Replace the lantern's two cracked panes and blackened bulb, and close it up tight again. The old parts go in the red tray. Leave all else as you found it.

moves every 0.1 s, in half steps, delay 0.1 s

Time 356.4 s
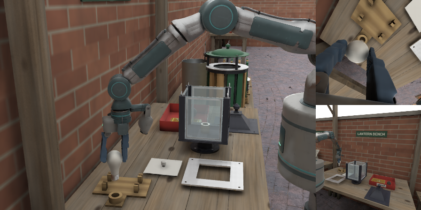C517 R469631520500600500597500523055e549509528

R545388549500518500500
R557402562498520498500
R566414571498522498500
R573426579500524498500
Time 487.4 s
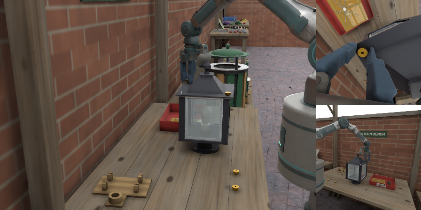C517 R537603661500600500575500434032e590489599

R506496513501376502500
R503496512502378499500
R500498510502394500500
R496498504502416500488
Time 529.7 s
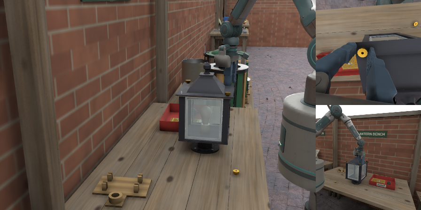C517 R581602649500600500465501406033e612468591

R518498495500376500500
R516498500502376498500
R516498503502374498500
R515496506501374498500
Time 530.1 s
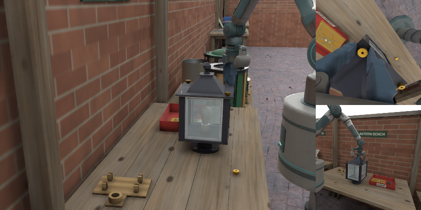C517 R583602649500600501539501408033e614468591

R514498508500376500500
R509498511500376500500
R505498511502378499500
R502496510502394499500
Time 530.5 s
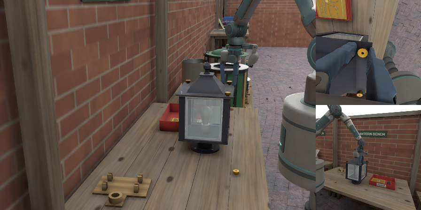C517 R585602652500600500598500481033e615468593

R499496506502418500487
R498496502500454500500
R498498500500482500500
R498498498
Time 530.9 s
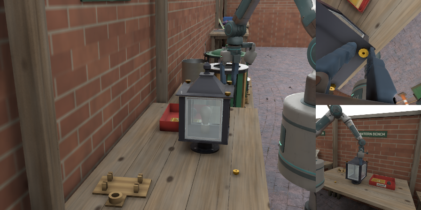C517 R585602653500600499598500520024e615469593

hold
hold
R500498498502500500495
hold
hold
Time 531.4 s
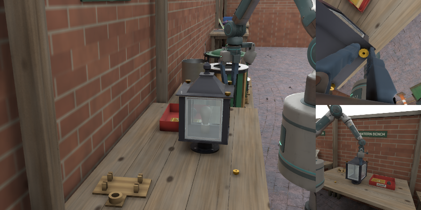C517 R585602653500600500598500520024e615469593

R499498494500530502500
R500498490500562502500
R498498488500594502500
R496498486498612502500
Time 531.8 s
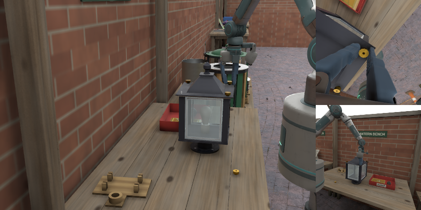C517 R585602652500600501600500493024e615468593

R493498485498622502500
R492498486498626501500
R489498488498626501500
R488498492499624501500
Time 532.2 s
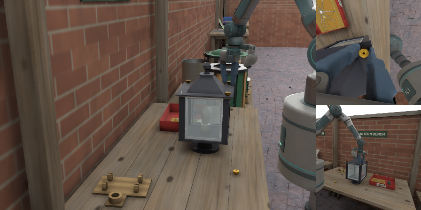C517 R584602650500600500560500420023e614468592

R490498494501624503500
R489498496501624503500
R488498499500624502500
R490498501500624502500
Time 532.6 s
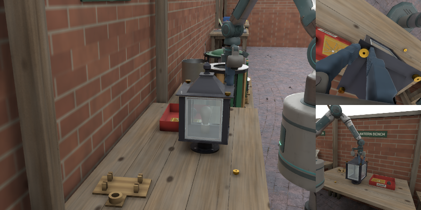C517 R582602650501600500489500401023e613468592

R491498503501624502500
R493498504499626503500
R494498506500626503500
R496498507501624503500
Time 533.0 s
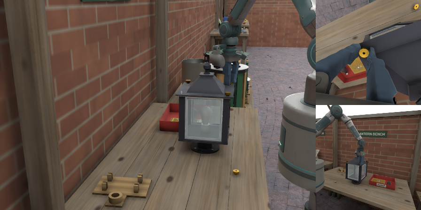C517 R580602651501600500411501455023e612470593

R500498506499624502500
R501498506500626502500
R504498506500626500500
R506498505500624500500
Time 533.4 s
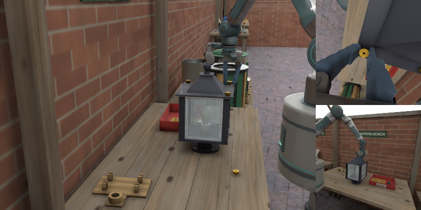C517 R580602654500600499408501539023e612471594

R507498505500624500500
R510498502500626500500
R510498500500626500500
R512498498499626502500
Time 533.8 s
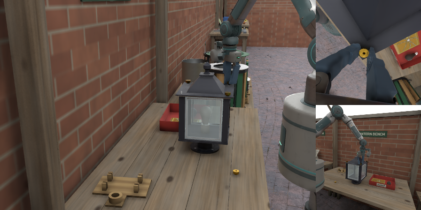C517 R581603655500600499460501592023e612471595

R511498494500624502500
R510498494500622500500
R508498492500606500500
R505498493500584500510
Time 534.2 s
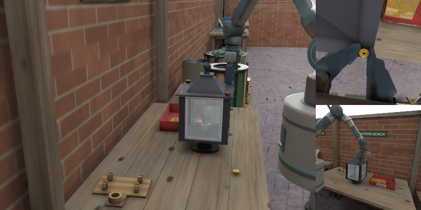C517 R584603655500600500553500585022e614470594

R502498493500548500500
hold
hold
R501498496500494500500
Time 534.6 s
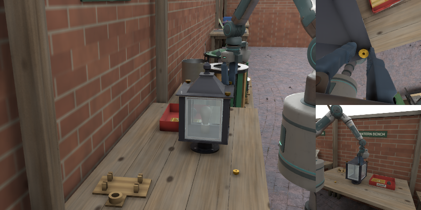C517 R584603654500600500575500566033e614470594

R500498500500470500500
R499498504500440500500
R494498506500408500500
R492500503500388500500
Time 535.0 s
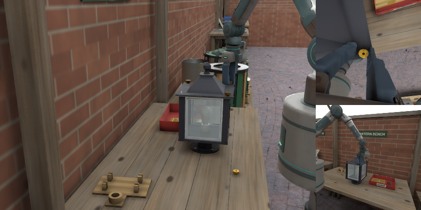C517 R584602655500600500555500584032e614470595

R487498500500376500500
R485496498502374499500
R486496495502374500500
R487498490502376500500
